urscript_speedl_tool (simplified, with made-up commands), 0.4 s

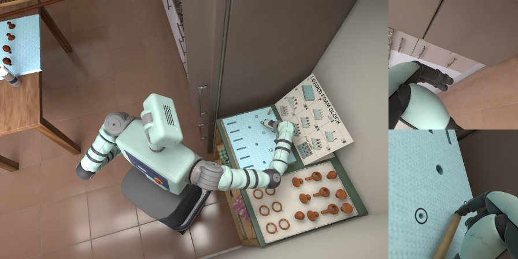R 387 1321 618, 17 97 19, -72 -1 69, 46, tips 12 3 101, 13 86 104, 5 38 53. L -463 1523 635, -14 94 30, -62 16 -77, 81, tips 13 10 103, 18 -89 104, 3 -90 105. Base. Camera 2216, -3 91 42, 100 3 0

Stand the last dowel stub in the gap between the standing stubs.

right: speedl(in_tool([-0.002, 0.002, 0.001, 0.00, 0.00, 0.00]), a=5)
right: rq_move(109)
right: set_thumb([0.002, -0.020, 0.008])
right: set_index([0.001, 0.042, -0.007])
right: set_middle([0.000, 0.000, 0.000])
left: speedl(in_tool([0.000, 0.000, 0.000, 0.00, 0.00, 0.00]), a=5)
left: rq_move(0)
left: set_thumb([0.000, 0.000, 0.000])
left: set_index([0.000, 0.000, 0.000])
left: set_middle([0.000, 0.000, 0.000])
set_base([0.000, 0.000, 0.000])
